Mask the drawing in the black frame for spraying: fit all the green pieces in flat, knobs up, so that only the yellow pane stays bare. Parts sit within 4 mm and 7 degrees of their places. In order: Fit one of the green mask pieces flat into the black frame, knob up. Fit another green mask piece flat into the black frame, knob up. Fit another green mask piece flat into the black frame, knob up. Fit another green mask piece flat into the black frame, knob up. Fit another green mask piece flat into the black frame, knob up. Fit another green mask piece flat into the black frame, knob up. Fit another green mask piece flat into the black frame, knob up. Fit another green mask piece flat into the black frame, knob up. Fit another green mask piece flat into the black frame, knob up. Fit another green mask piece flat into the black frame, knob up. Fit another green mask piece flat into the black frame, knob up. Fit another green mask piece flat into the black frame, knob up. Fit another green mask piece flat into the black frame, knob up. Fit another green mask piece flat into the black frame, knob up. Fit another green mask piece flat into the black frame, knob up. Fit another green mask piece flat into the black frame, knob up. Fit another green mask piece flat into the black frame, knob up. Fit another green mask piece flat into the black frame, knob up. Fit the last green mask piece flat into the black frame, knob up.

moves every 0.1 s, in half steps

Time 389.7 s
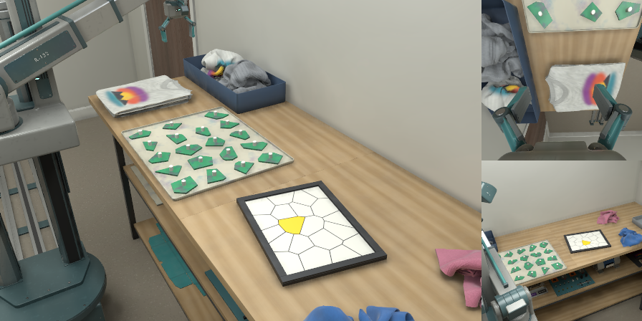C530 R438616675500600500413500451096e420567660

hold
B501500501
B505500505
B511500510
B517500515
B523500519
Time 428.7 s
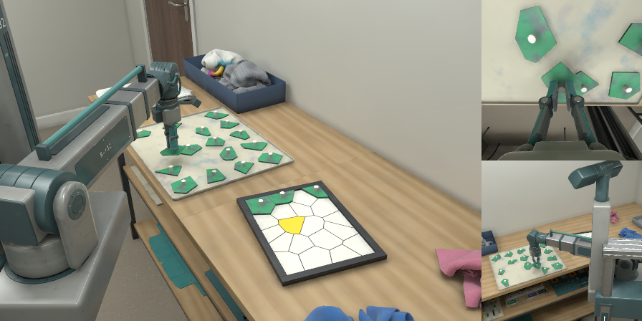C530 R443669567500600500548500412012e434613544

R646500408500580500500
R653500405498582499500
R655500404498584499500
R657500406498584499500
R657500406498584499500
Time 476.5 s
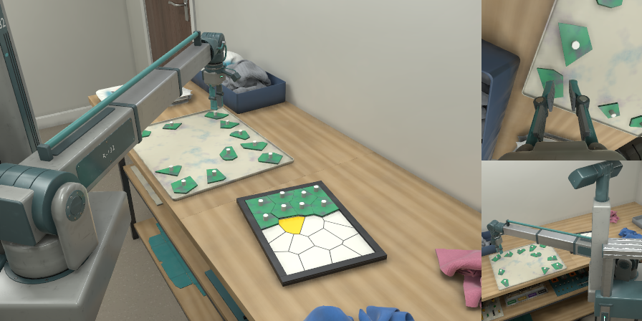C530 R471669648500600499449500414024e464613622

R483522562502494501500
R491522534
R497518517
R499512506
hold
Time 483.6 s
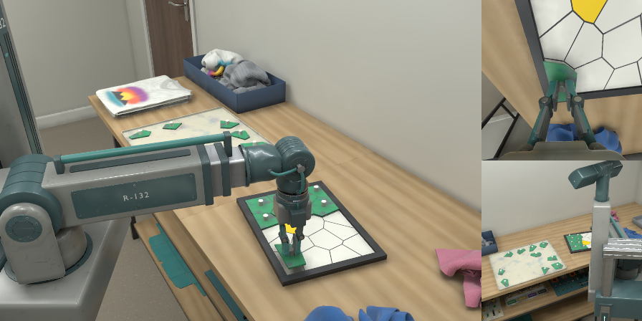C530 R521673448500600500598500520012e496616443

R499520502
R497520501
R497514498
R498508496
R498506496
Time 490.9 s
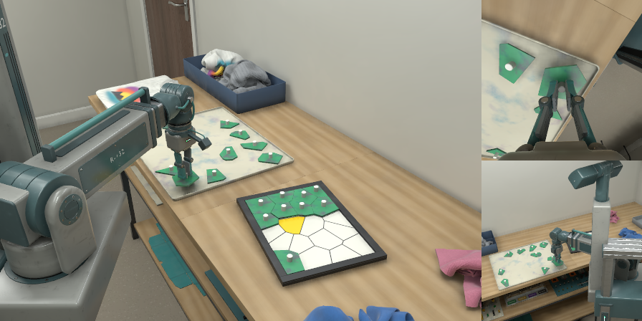C530 R454671531500600500441500419012e443615509

R573474444500436500500
R596486425500416500500
R613496409498400499500
R623498401499390497500
R627500394499386497500
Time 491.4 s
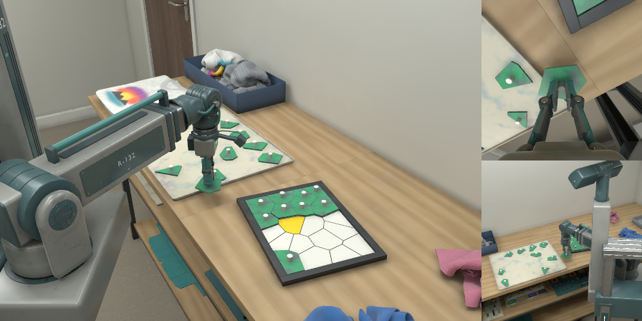C530 R474669516499600501497501400012e457613497

R628500388499384497500
R627500385498382499500
R627500383498382499500
R626500380498380499500
R624500379499382497500
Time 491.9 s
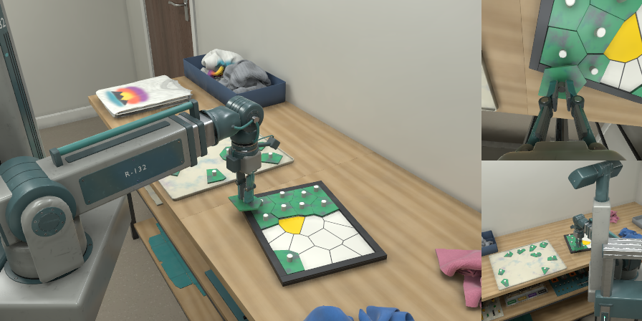C530 R499668493499600501570501428012e477613480

R622500375499382497500
R620500374499382497500
R620500371499382497500
R615502371498382499500
R608504376498388499500
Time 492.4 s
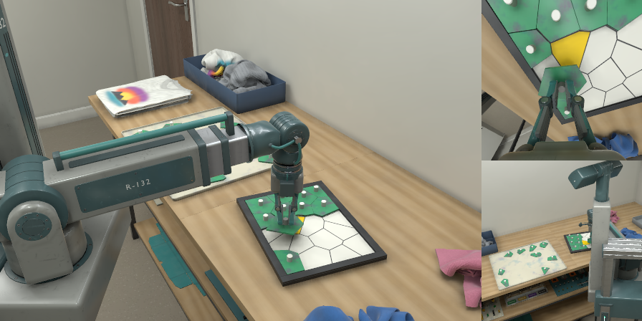C530 R522669468499600501600501500012e497612461

R595506385498398499500
R578508405499416497500
R561510425499434497500
R539512451498456499500
R522510471498474499500
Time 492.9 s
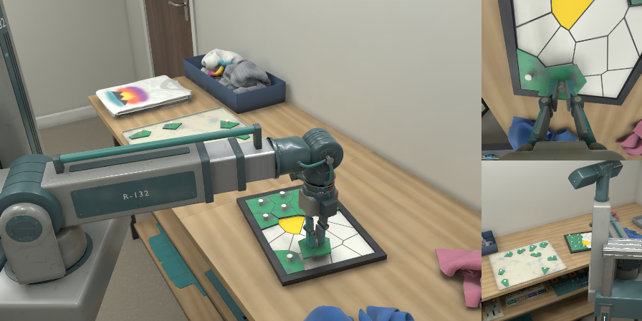C530 R535670452500600501588500548012e511614446

R510506487
hold
hold
hold
R499506502
R497514501
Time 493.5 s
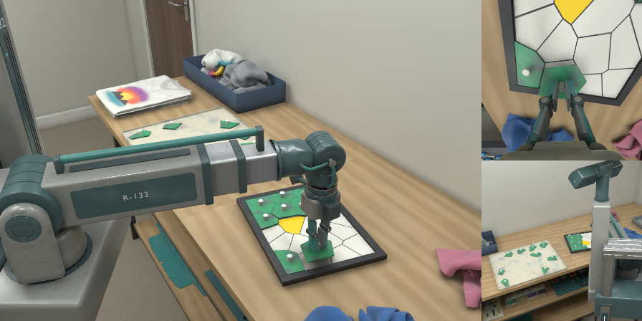C530 R536671451500600500586500550012e512614445

R496520502
R497522501
R497520501
R498520499
R499514497
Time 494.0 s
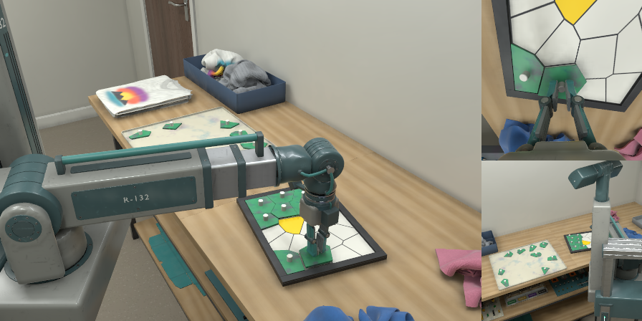C530 R535675451500600500586500550012e511618445

R498508496
R499504497
R499504497
R501504498
R500506500
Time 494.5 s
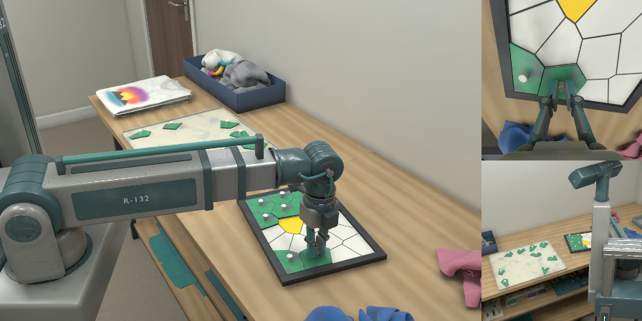C530 R535676450500600500586500550012e511619445

R500504500
hold
hold
R500502500500500500510
R500502500500500500509
hold
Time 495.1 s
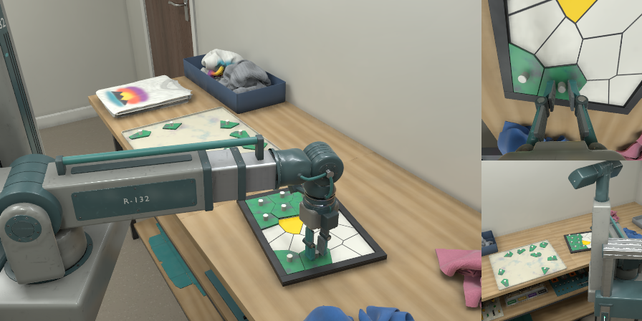C530 R535677450500600500586500550022e511619445

hold
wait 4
R500492500
R500482500
R499468506
R495460516
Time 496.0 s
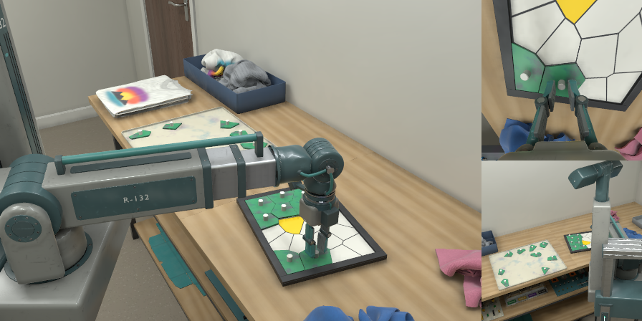C530 R535674451500600500586500550021e511618445

R489460538
R481466563
R472478597
R462488624
R455496648
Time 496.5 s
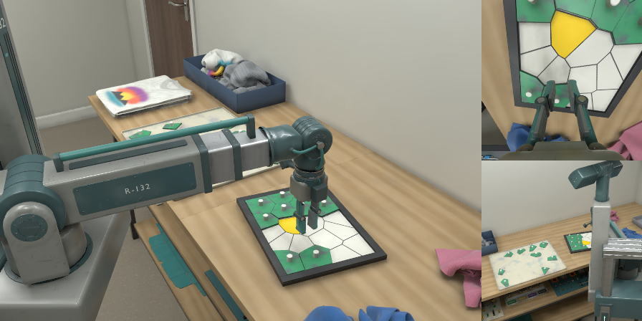C530 R530669467500600500586500550021e508613456

R450500664
R448500672
R447500673500500500503
R449500675502500501503
R449500675
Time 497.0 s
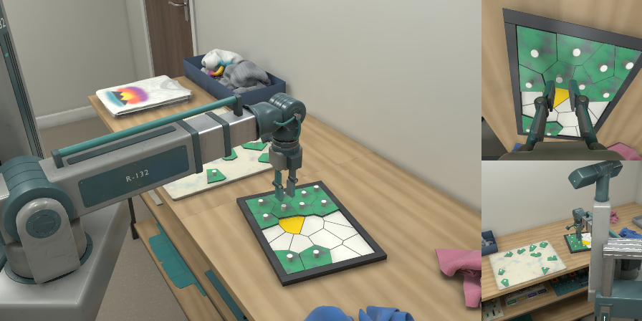C530 R521668500500600499586500550024e500612484

R449502675
R448502676
R448500676
R448500676
R447500673
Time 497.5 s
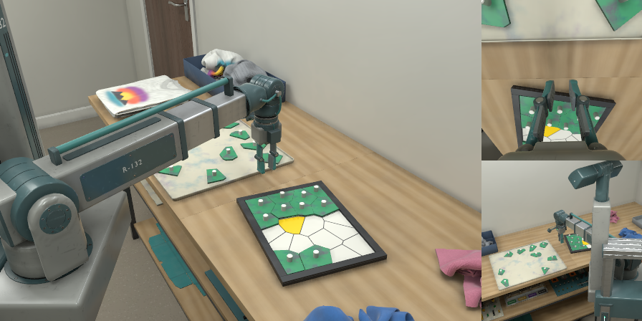C530 R510669535500600500586500550024e494612514

R447500673
R447500673
R448500676
R448500676
R449500675
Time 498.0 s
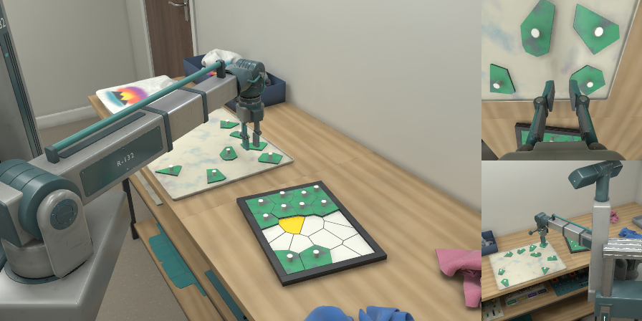C530 R500669569500600500586500550024e487612545

R449500675
R447500673
R447500673
R447500673
R448500672
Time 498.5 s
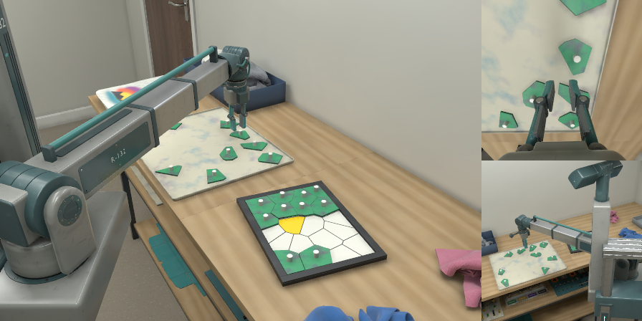C530 R490669603500600500586500550024e480612578

R451500667500500500503
R455504648
R461510626
R472518593
R481522563
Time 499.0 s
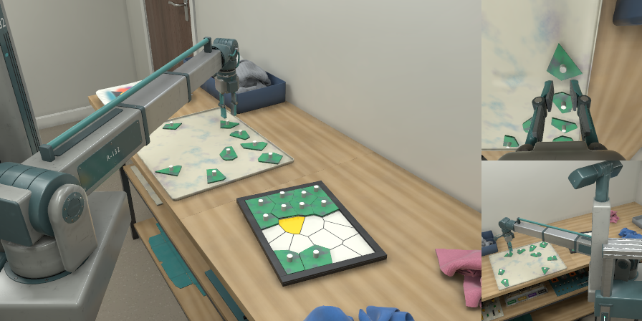C530 R482670629500600499586500550027e473613605

R490522536
R494518517
hold
hold
hold
hold
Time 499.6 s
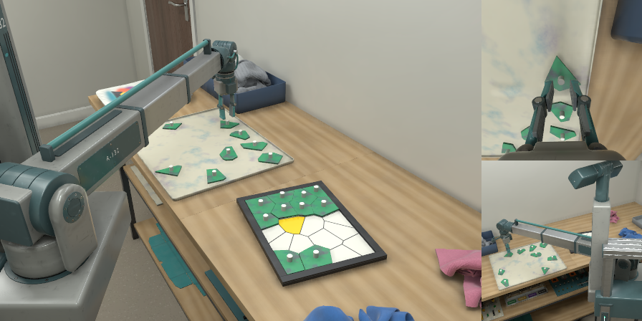C530 R481673633500600500586500550027e472616610

R498510499
R498520499
R497528498
R498530499
R498524499
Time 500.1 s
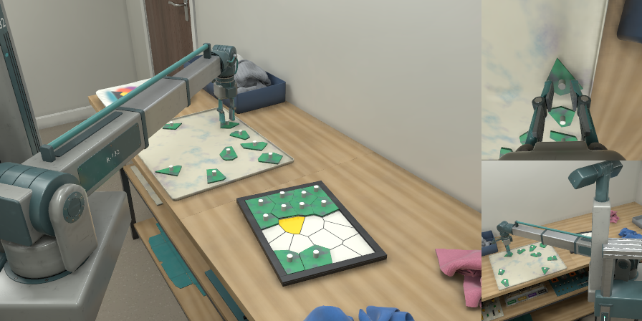C530 R481677632500600500586500550027e472619609

R500516500
hold
R500504500
R500502500500500500473
hold
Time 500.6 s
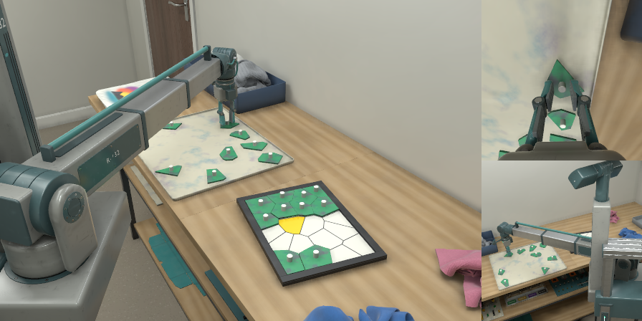C530 R481679632500600500586500550027e472621609

hold
hold
hold
hold
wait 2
R500490500
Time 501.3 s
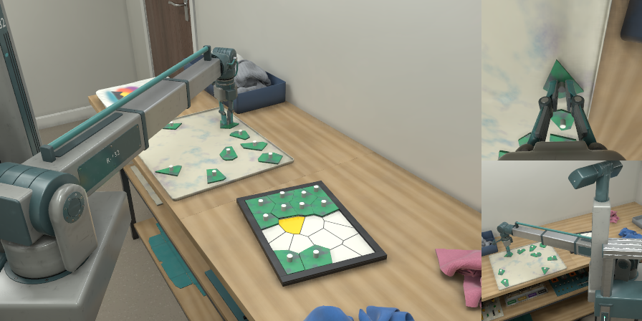C530 R481679632500600500586500550012e472621609

R501478498
R501462494
R507450485500504500500
R514450464500514500500
R524458440500524500500
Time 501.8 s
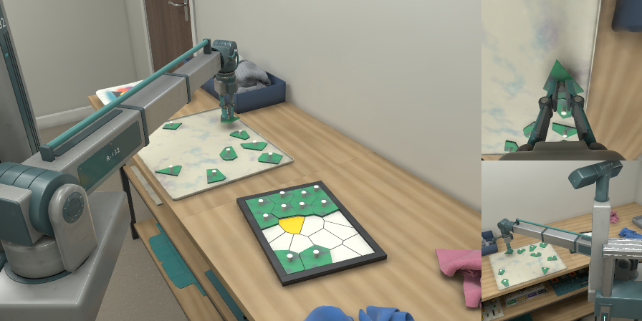C530 R482671629500600500588500547012e473615607

R537474408500536500500
R546486381500546500500
R555494358500556500500
R561498345500560500500
R565498338500564500500
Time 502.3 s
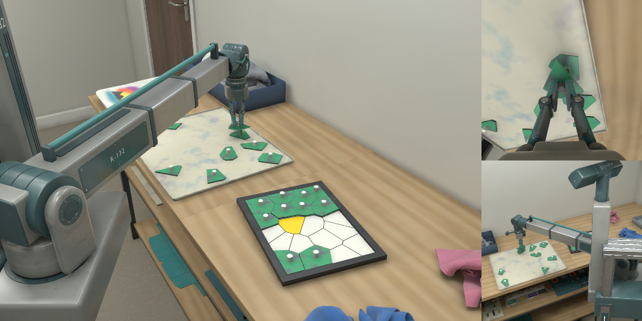C530 R492669605500600500599500515012e480612585

R564500335498564499500
R564500335498564499500
R564500335498564499500
R566500336500564500500
R567500335500566500500
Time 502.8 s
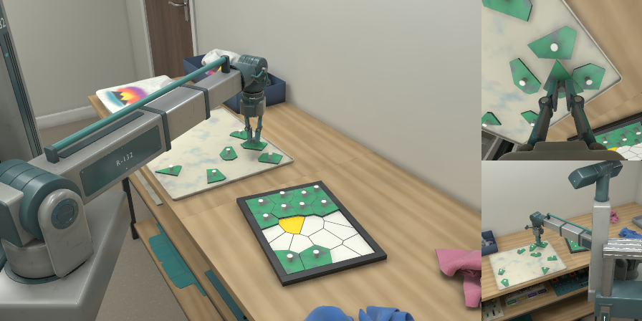C530 R505669572500600501596500471012e490612554

R565500334500566500500
R565500334498564499500
R564500335498564499500
R564500335498564499500
R564500335498564499500
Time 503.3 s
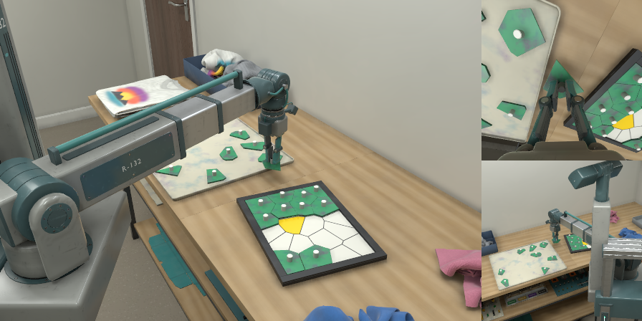C530 R518669540500600501574500433012e499612524

R564500335500564500500
R565500334499564502500
R567500335499566502500
R567500335498566499500
R564500335498566499500
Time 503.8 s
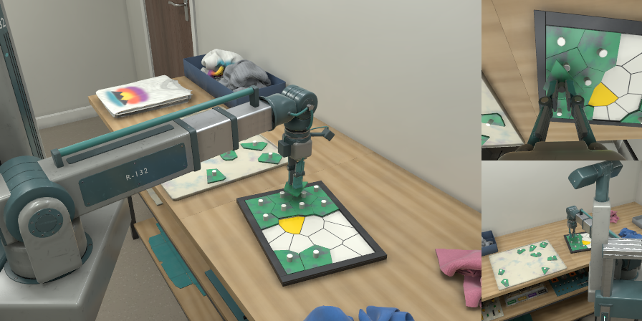C530 R531669507500600501538501407012e509612496

R564500335498564499500
R564500335498564499500
R567500335498564499500
R566500336498564499500
R561502345498560499500
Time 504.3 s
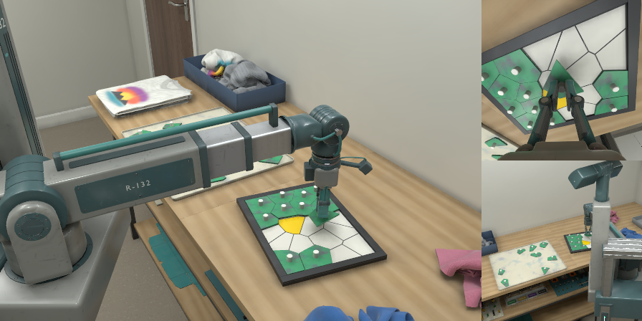C530 R544669475500600501495501400012e519612468

R555506358498556499500
R545510382498546499500
R536512409500536500500
R523512442500524500500
R513510466
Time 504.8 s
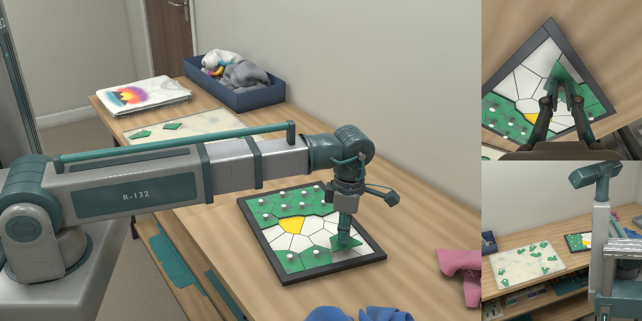C530 R551671455500600501468501405012e527614449

R507506485
hold
hold
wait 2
R500506500
R500514500500502500500
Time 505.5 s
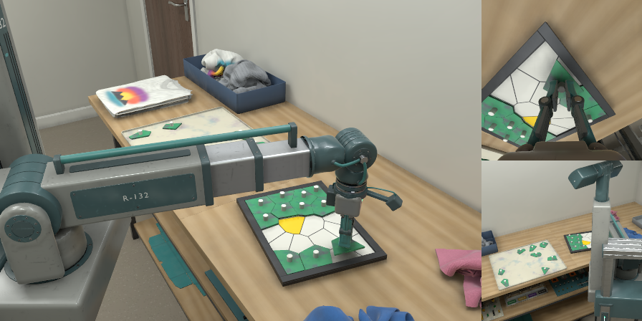C530 R552671453500600500467500406012e527615448

R499520502
R499520502
R499520502
R498520499
R498514496
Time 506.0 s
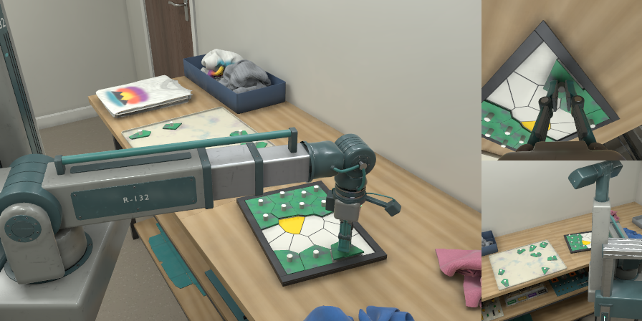C530 R552675454500600500466500406012e527618448

R496508495
R496504495
R498504496
R498506499
hold
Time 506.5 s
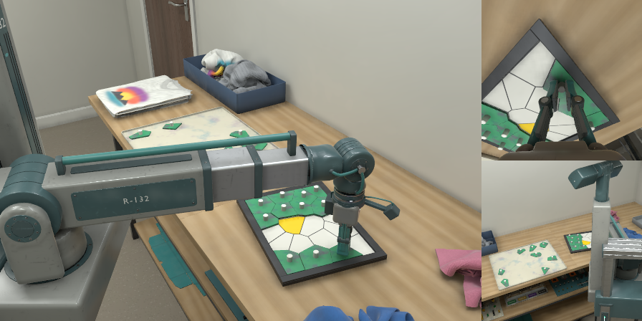C530 R551677453500600500466500406012e527619447

R500504500
hold
hold
R500502500500500500510
R500502500500500500509
hold
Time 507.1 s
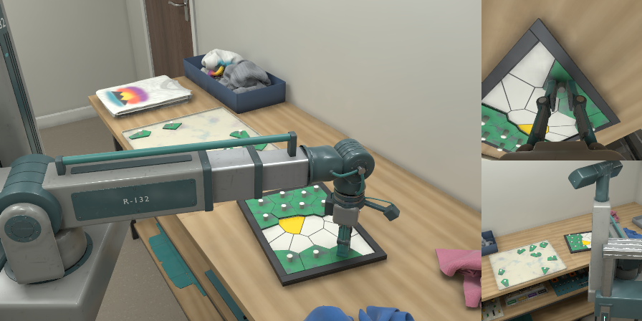C530 R551677453500600500466500406021e527619448

hold
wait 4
R500492500
R500482500
R497468505500496500500
R490460513500492500500
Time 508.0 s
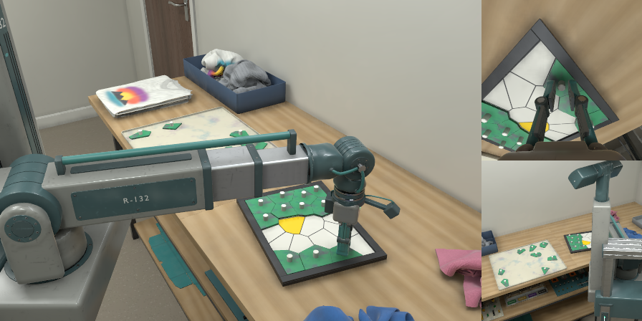C530 R551675453500600500466500406021e527618448

R474460531500484500500
R456466550500474500500
R434478579500458500500
R413488602500446500500
R397496620500436500500
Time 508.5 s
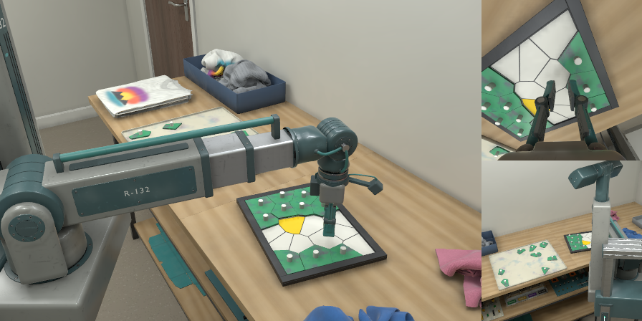C530 R542669464500600500486500401021e518613457

R388500631500430500503
R383500637500426500500
R380500640500424500500
R379500639501424503500
R379500639501424503500
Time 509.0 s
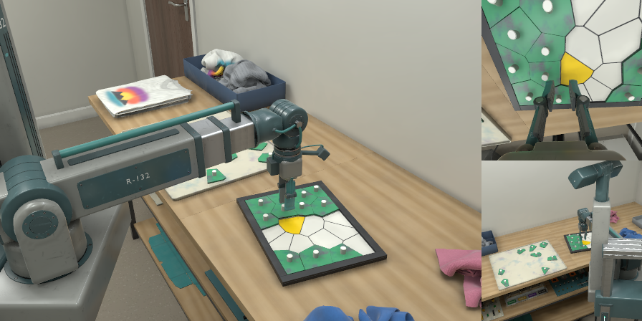C530 R519669491501600499534499406024e498613478

R380502640501424503500
R380500640502424501500
R380500640502424501500
R380500640502424501500
R382500639502426501500
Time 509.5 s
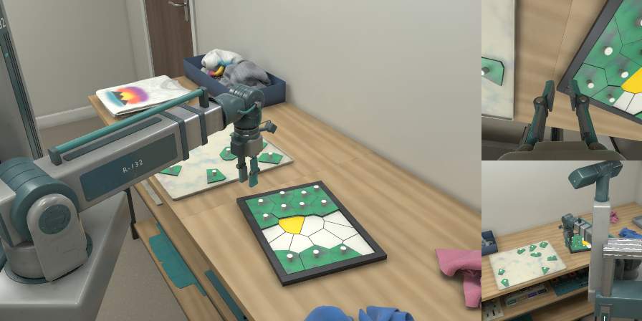C530 R496669518500600499576499436024e478613500

R385502636502428501503
R399506621502436501500
R414510605502446501500
R437516577502460501500
R456522553502472501500
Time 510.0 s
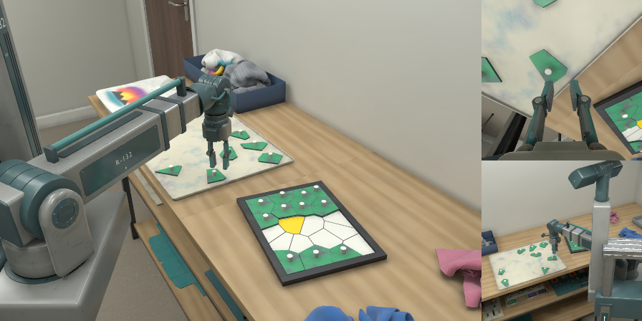C530 R477670541501600500596499472027e463614520

R475522529
R489518514
R497512505
R499506502500498500500
hold
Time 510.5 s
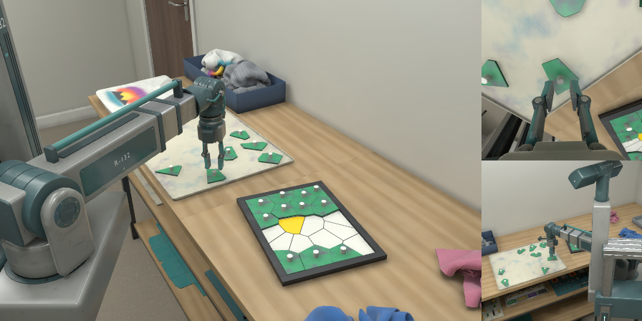C530 R474673544500600500598500479027e461616523

hold
hold
R499510502
R498520503
R495528504
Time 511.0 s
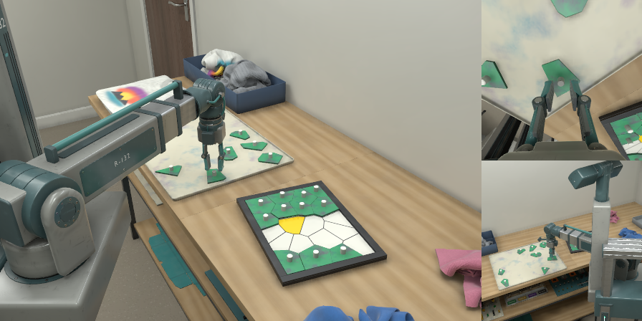C530 R473675545500600500598500479027e461617523

R496530502
R499522502
R499516502
hold
R500504500
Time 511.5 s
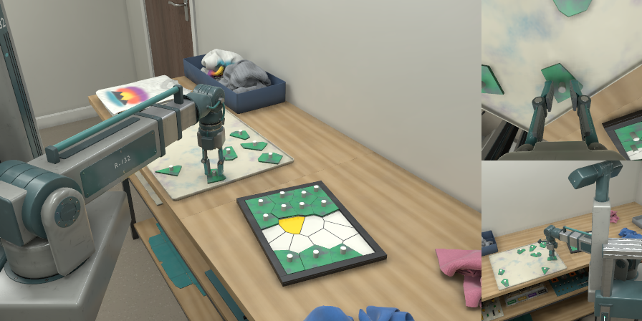C530 R473679545500600500598500479027e460621524

hold
R500500500500500500473
R500500500
hold
hold
hold
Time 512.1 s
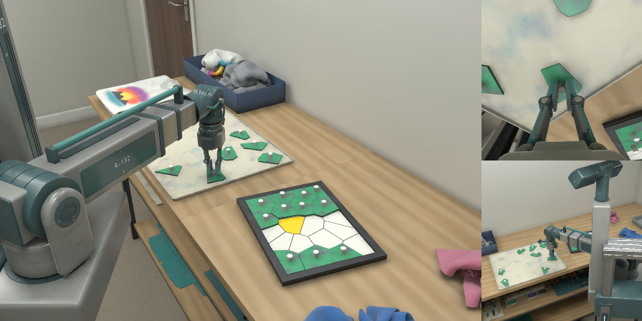C530 R473679545500600500598500479012e460621523

hold
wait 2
R500490500
R501478498
R505462496500504500500
R512452488500512500500
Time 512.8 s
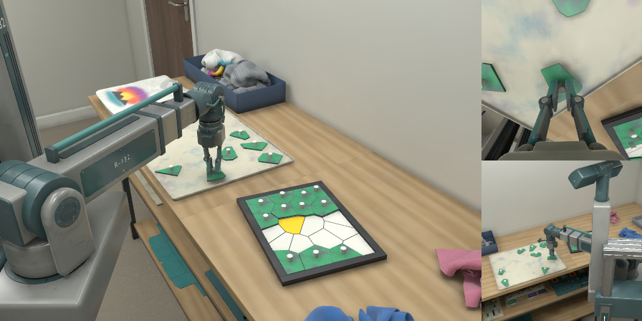C530 R473676545500600500598500479012e460619523

R527452474500526500500
R545460457500544500500
R571474433500568500500
R592486413500588500500
R610494396500604500500
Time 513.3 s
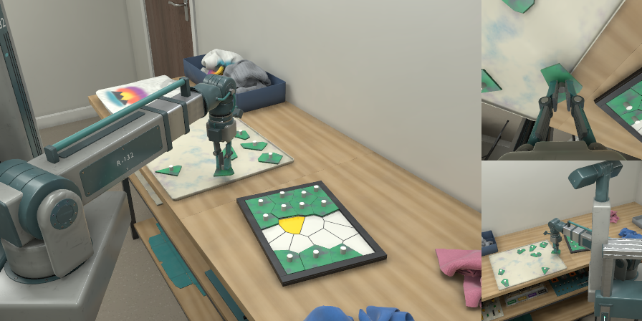C530 R483669536500600500586500449012e468613515

R620498386500614500500
R626500380500620500500
R629500379498622499500
R629500379498622499500
R629500379498622499500
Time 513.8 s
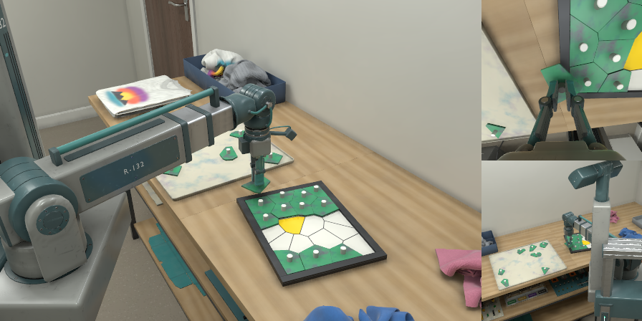C530 R507669513500600501523501403012e488613496

R627500378498622499500
R628500376498622499500
R628500376498622499500
R630500377498622499500
R629500379498622499500
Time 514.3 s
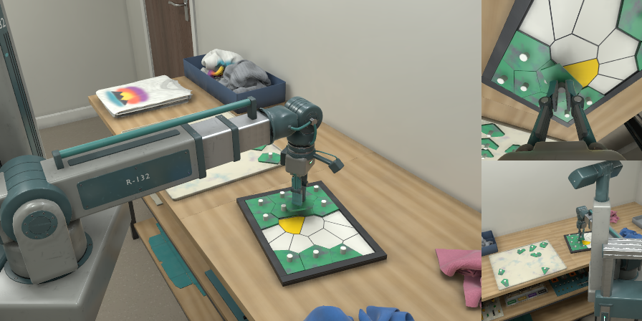C530 R532669489500600500443500418012e510612477

R628502381498622499500
R620504386498616499500
R610506396500606500500
R592508413500588500500
R571510433498568499500
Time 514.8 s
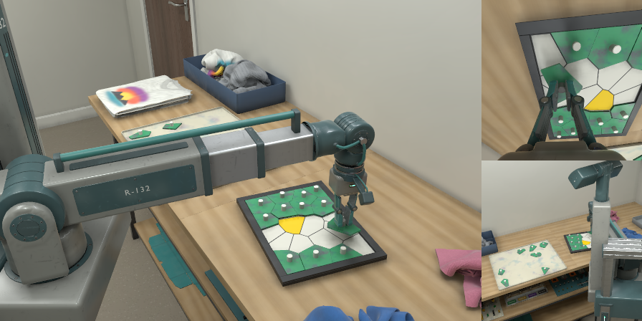C530 R555669467499600501402499480012e532613460

R546510455498544499500
R526510476498524499500
R511506490
hold
R501500498500502500500
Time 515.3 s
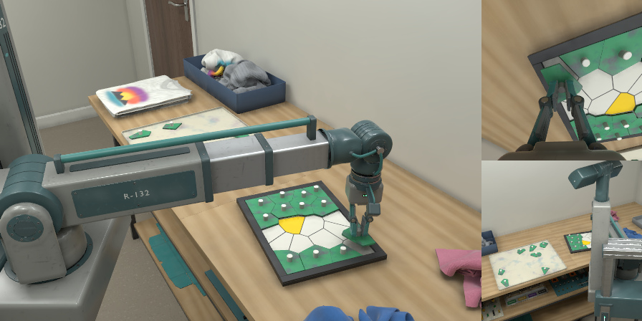C530 R561671461500600500400500499012e537615455

hold
hold
hold
R500506500
R500514500
R500520500
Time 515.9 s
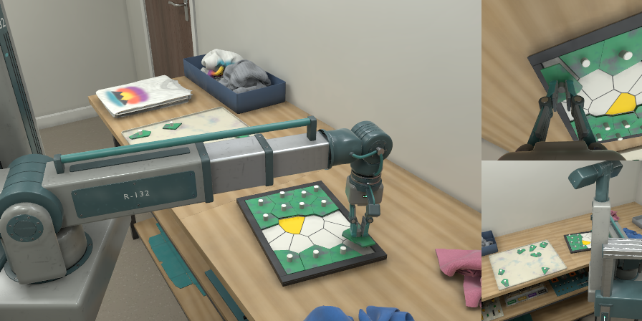C530 R561672461500600500400500500012e537615455

R500520500
R500520500
R501520498
R502514497
R504508493
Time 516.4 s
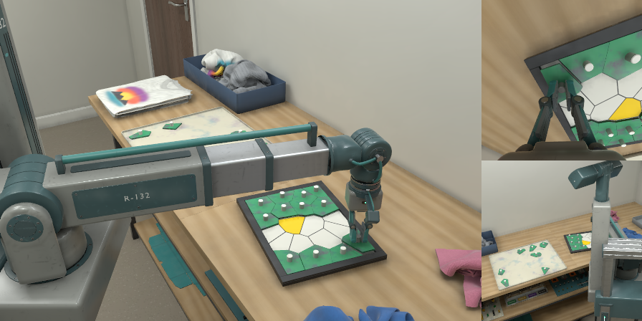C530 R561676461500600500400500500012e537618455

R504504493
R503504495
R501506498
hold
R500504500
